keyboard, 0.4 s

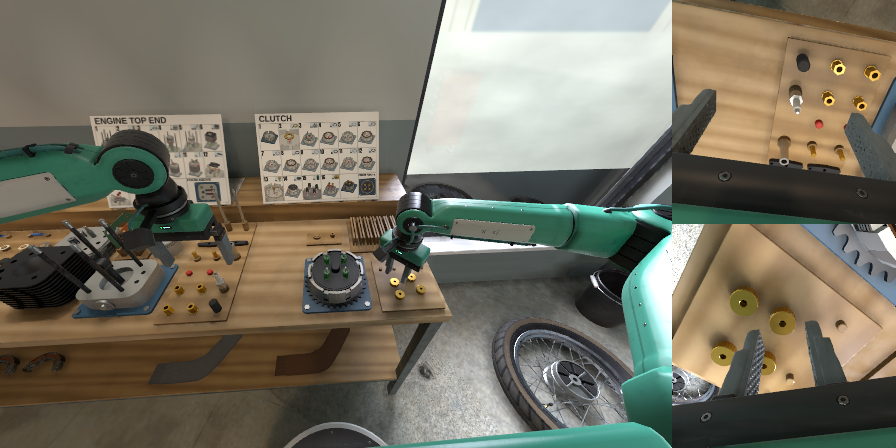R 165 501 374, 0 100 0, -76 0 65, 36. L -276 346 295, 0 100 1, -100 0 -5, 110. Base. Camera 547, 0 65 76, 100 0 0

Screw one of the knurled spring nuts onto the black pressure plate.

R> d1 f12 s1
